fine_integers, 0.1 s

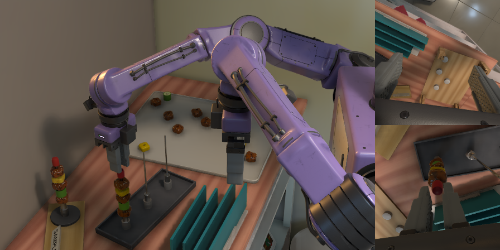R 624 -52 211, 0 0 -100, -45 -89 0, 19. L 342 165 402, 0 0 -100, 0 100 0, 94. Base. Camera 313 1070 1089, 11 -82 -56, -99 -11 -3
62447,-5164,21118,-30537,7317,70,1908,34182,16488,40231,18,-31414,4,9400,0,0,0

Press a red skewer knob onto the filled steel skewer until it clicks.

62470,-5180,21124,-30510,7425,76,34,34187,16468,40229,23,-31414,1,9400,-4,0,0
